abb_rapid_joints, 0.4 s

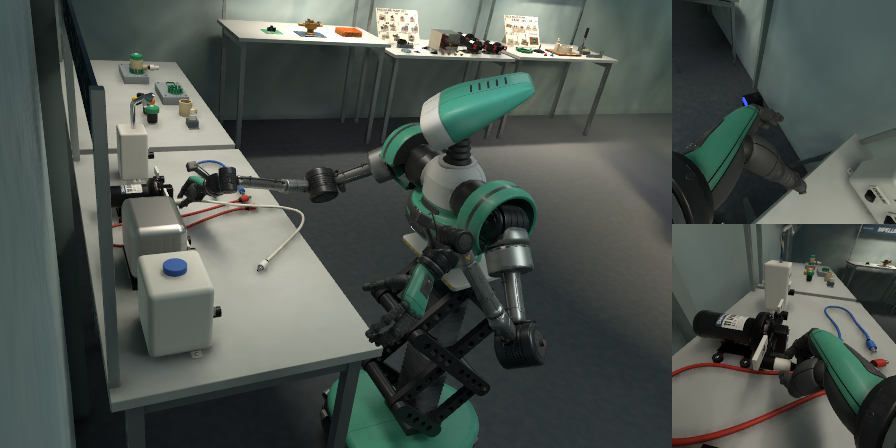R joints 58 29 -30 68 -11 -90 113, 686 -432 70, 53 -20 -82, -13 -98 15, 0, tips 10 42 121, 14 69 126, 6 45 63, -11 44 56, -23 42 51. L joints 18 47 23 134 39 -101 105, 478 372 228, 68 -42 -61, -33 -91 26, 96, tips 15 12 123, 21 -106 124, 4 -106 125, -13 -107 122, -28 -104 102. Torso joints 235. Base. Camera 1014 1166 918, -42 -77 -47, -90 41 13
T_ROB_R: MoveAbsJ [57.6,28.7,-30.2,68.2,-11.5,-89.5,112.9], vmax, fine, tool0;
T_ROB_R: g_MoveTo 0.2;
T_ROB_R: Set_thumb [9.8,41.7,120.6];
T_ROB_R: Set_index [14.4,68.7,125.6];
T_ROB_R: Set_middle [6.4,45.1,62.5];
T_ROB_R: Set_ring [-10.5,43.6,56.0];
T_ROB_R: Set_little [-22.6,42.3,50.9];
T_ROB_L: MoveAbsJ [18.3,46.6,22.8,134.0,38.6,-100.7,105.3], vmax, fine, tool0;
T_ROB_L: g_MoveTo 96.0;
T_ROB_L: Set_thumb [15.1,12.0,123.1];
T_ROB_L: Set_index [21.1,-105.7,124.2];
T_ROB_L: Set_middle [4.0,-106.2,125.3];
T_ROB_L: Set_ring [-12.6,-106.9,121.5];
T_ROB_L: Set_little [-28.1,-104.4,102.2];
Set_torso [234.8];
Set_base [0.0,0.0,0.0];

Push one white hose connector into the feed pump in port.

T_ROB_R: MoveAbsJ [58.9,27.9,-24.7,66.5,-4.2,-87.7,110.5], vmax, fine, tool0;
T_ROB_R: g_MoveTo 0.0;
T_ROB_R: Set_thumb [19.7,68.5,106.3];
T_ROB_R: Set_index [22.8,27.3,106.3];
T_ROB_R: Set_middle [6.3,45.2,62.0];
T_ROB_R: Set_ring [-10.6,43.7,56.0];
T_ROB_R: Set_little [-22.2,42.2,50.9];
T_ROB_L: MoveAbsJ [18.3,46.6,22.5,133.5,38.5,-100.3,105.2], vmax, fine, tool0;
Set_base [-0.2,0.0,0.0];
